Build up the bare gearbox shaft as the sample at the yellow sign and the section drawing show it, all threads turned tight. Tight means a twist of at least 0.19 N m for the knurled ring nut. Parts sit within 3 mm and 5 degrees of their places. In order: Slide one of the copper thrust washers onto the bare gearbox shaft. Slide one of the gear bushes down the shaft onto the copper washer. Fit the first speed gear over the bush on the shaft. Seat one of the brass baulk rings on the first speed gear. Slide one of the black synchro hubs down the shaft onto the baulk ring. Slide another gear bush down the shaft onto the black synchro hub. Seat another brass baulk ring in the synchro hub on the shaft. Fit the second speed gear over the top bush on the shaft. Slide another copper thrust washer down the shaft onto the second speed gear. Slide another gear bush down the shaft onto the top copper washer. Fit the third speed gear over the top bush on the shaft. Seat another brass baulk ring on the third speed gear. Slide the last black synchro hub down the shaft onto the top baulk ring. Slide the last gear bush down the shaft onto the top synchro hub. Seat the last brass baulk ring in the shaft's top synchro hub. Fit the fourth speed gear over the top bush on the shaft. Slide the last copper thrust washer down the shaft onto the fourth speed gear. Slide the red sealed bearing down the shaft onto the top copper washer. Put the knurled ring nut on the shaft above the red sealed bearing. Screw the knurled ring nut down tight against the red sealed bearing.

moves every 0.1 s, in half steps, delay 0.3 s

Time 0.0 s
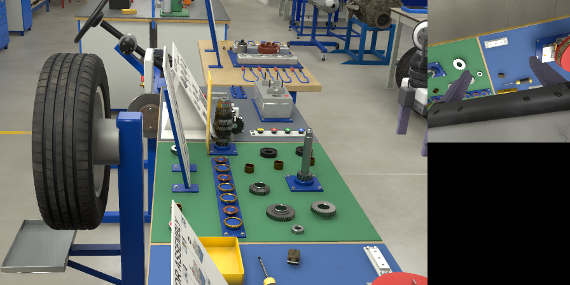C523 R610610513500600500512500401110e672589459

hold
R500494500
R500480500e500482500
R500464500e500464500
R500450500e500452500
R500448500e499452502
R500452500e499456502
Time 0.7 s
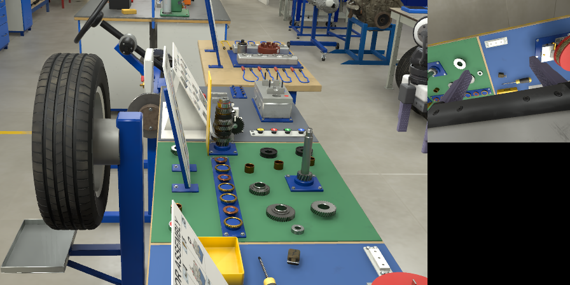C523 R610607512500600500512500401110e672587460

R500466500e501462498
R500482500e502474496
R500496500
hold
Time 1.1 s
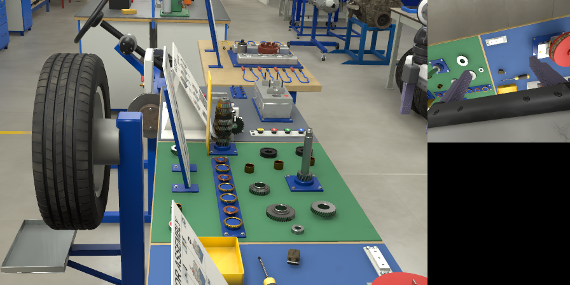C523 R610597512500600500512500401110e672578460

hold
hold
hold
B501496499
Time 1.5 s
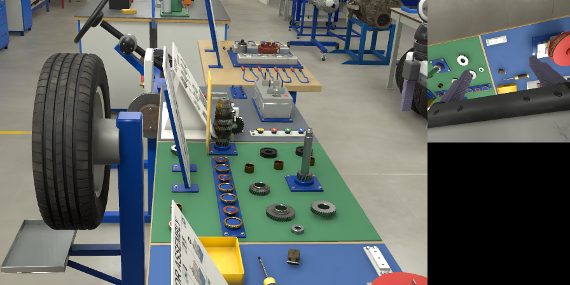C523 R610596512500600500512500401110e672574459

B503490499
B505481498
B506473496
B508467495
B509463495
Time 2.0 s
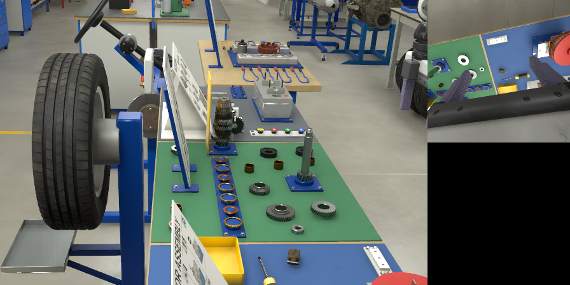C523 R610595514500600500512500401110e672574461

B510460495
B509459494
B509461494
B509464495
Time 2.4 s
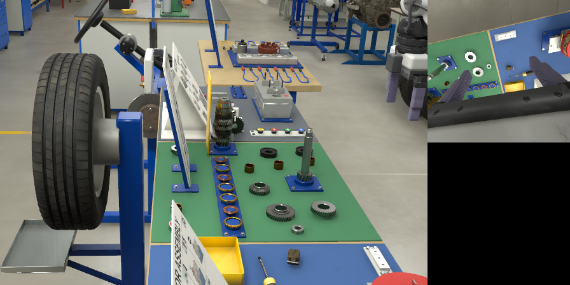C523 R605595528500600500510500401110e666574474

B508469496
B506476497
B504484497
B502492498
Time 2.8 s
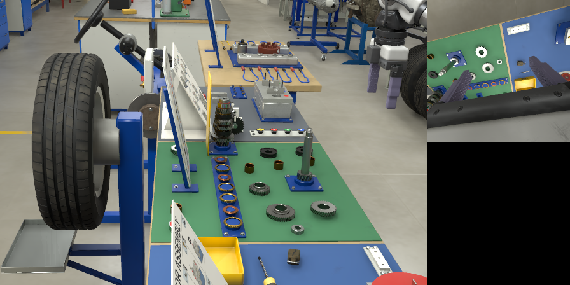C523 R598595548500600500509500400110e658574495

hold
hold
hold
hold
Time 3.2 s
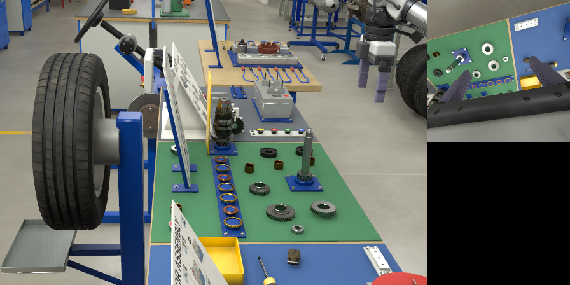C523 R596595555500600500508500400110e656574499

hold
R491508507500494496500
R480520518501486492500
R461534531501478487500
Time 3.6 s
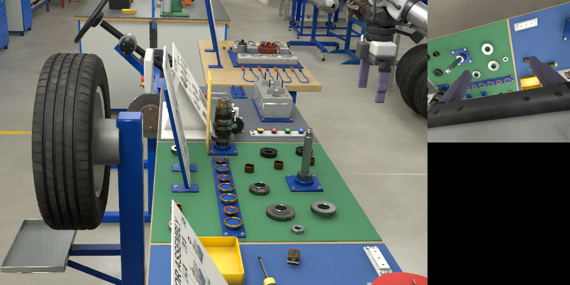C523 R596595555500600500508500400110e656574499

R447546543502472486500
R438556550504468484500
R434560555507466483500
R431562556507466483500
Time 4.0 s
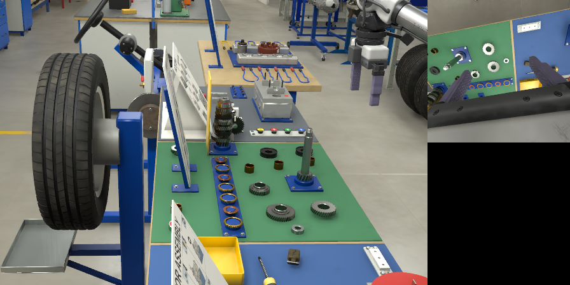C523 R592599558505600501517500401110e651573501

R429562557507466483500
R428564559509466484500e422518537
R427564561511466485500
R427564561512466486500
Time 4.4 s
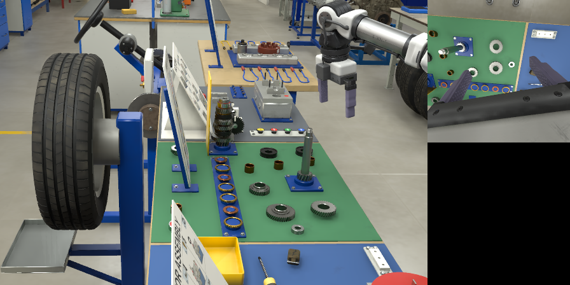C523 R579611569517598507539500408110e636572507

R428564559512466488460
R426566558512466488460
R425566560514466488460
R425566560515466489500
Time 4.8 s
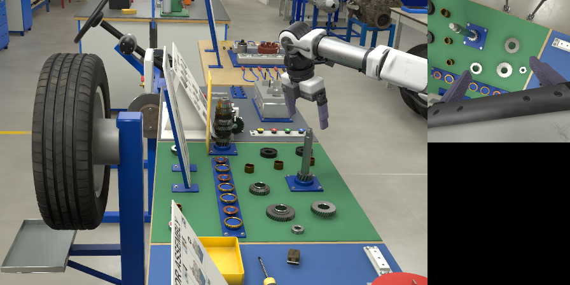C523 R564624581525595518560499420110e620577515

R425566560515468491460
R425566560515468491468
R425568560516468492500
R426568558516466494500
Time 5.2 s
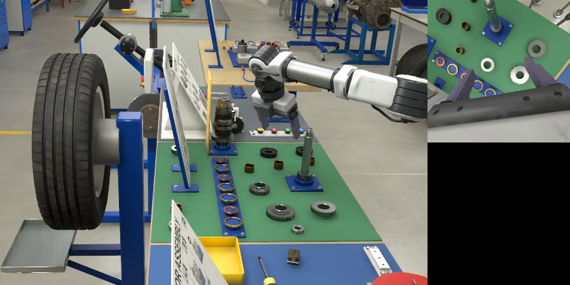C523 R549638592528590533577499436086e607588523

R426568558516466494500e467554543
R427570556517468496500
R428570554517470496500
R438566546514472497500
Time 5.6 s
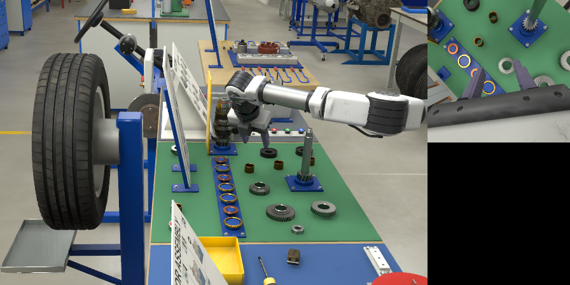C523 R533652604525584548589499455054e597600532

R450558538513476499500
R466546525511484500500
R478532512506488500500
R489516506
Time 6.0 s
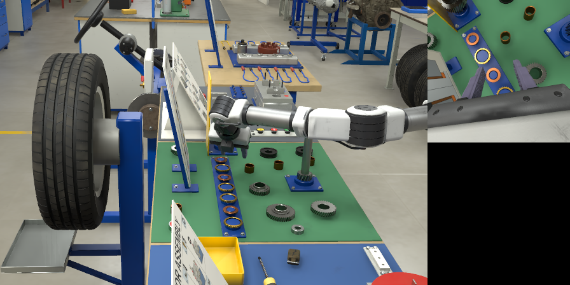C523 R519666615517578561597499475054e591612541

hold
R500502500
hold
hold
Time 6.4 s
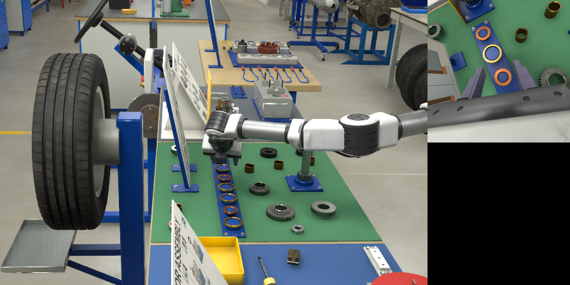C523 R514673619511575566599500483054e590618545

hold
R500512496
R499526493501500498500
R499538491
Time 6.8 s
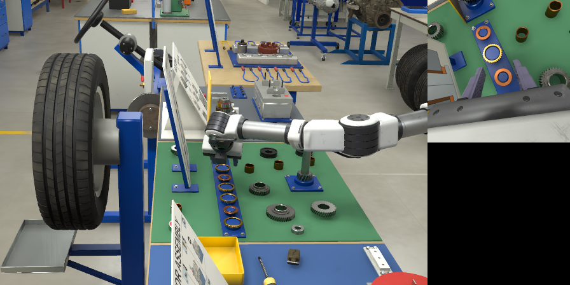C523 R514673619511575566599500484054e590618544

R500540494
R500538496
R499528497
R500520500
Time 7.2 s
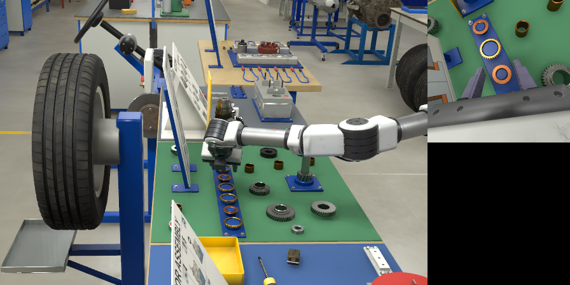C523 R514679617512574566599499484054e590621545

R500512500
hold
hold
R500500500502500501460
